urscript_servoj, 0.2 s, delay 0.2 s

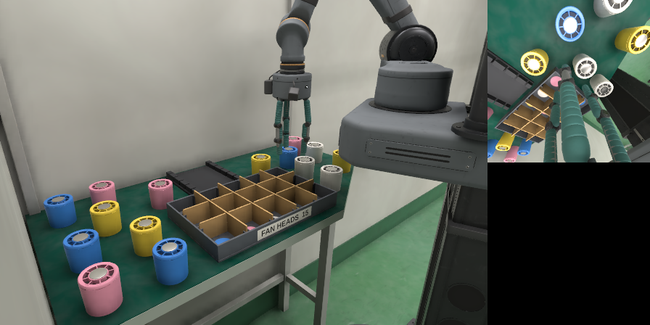R joints 77 -98 25 134 -5 25 34, 342 -56 103, -1 1 -100, -36 -93 0, 63. Torso joints 779. Base. Camera 10 747 389, 48 -80 -36, -86 -51 -1
servoj([1.3487, -1.7112, 0.4301, 2.3461, -0.0812, 0.4311, 0.5977])
rq_move(130)
set_torso([0.779])
set_base([0.000, 0.000, 0.0000])

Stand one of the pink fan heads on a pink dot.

servoj([1.4059, -1.4126, 0.4837, 2.2309, -0.1318, 0.5014, 0.2539])
rq_move(112)
